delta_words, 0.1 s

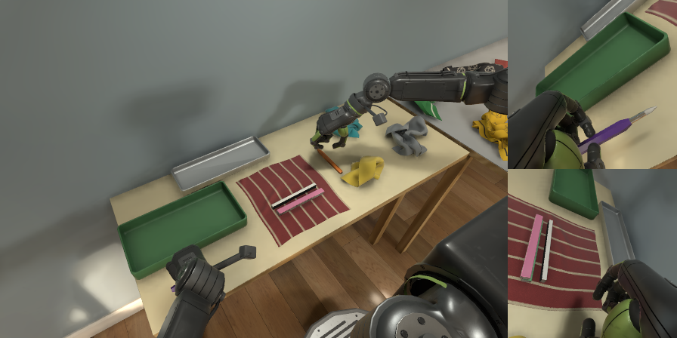R 210 642 670, 0 100 -1, -100 0 -7, 14, tips 18 26 106, 18 67 108, 6 44 74, -10 40 66, -21 39 59. L -139 681 290, 0 100 -1, 52 -1 -85, 1, tips 18 -34 107, 19 -57 108, 6 -44 65, -10 -42 57, -22 -41 52. Base. Camera 1515, -2 74 68, 100 2 0

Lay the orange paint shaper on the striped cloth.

R right 7 down 4 away 15 ccw 8 close 1t500500500i500500500m500500500r500499500l501500499 L right 0 tipaway 0 close 1t500496498i501505497m500500500r500500500l501501501 B500500500
